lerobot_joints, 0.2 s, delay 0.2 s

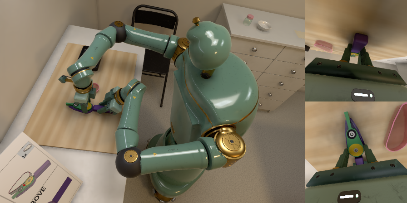R joints 111 24 -93 87 -120 109 43, 567 -98 33, 0 0 -100, -26 -97 0, 45. L joints 102 4 -93 111 80 -111 129, 506 -83 28, 65 -16 -74, 25 97 0, 27. Torso joints 195. Base. Camera 499 437 791, -24 -56 -79, -97 20 16
{"right_j1.pos": 110.9, "right_j2.pos": 23.8, "right_j3.pos": -92.7, "right_j4.pos": 86.9, "right_j5.pos": -120.1, "right_j6.pos": 109.4, "right_j7.pos": 42.6, "right_grip.pos": 41, "left_j1.pos": 101.8, "left_j2.pos": 4.2, "left_j3.pos": -92.5, "left_j4.pos": 111.1, "left_j5.pos": 79.6, "left_j6.pos": -110.8, "left_j7.pos": 128.7, "left_grip.pos": 25, "t1.pos": 195.1, "forward.pos": 0.0, "left.pos": 0.0, "turn_left.pos": 0.0}

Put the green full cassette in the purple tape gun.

{"right_j1.pos": 110.9, "right_j2.pos": 23.8, "right_j3.pos": -92.8, "right_j4.pos": 86.8, "right_j5.pos": -120.1, "right_j6.pos": 109.3, "right_j7.pos": 42.5, "right_grip.pos": 54, "left_j1.pos": 101.8, "left_j2.pos": 4.1, "left_j3.pos": -92.6, "left_j4.pos": 111.0, "left_j5.pos": 79.7, "left_j6.pos": -110.9, "left_j7.pos": 128.7, "left_grip.pos": 0, "t1.pos": 194.9, "forward.pos": 0.2, "left.pos": 0.1, "turn_left.pos": 0.0}
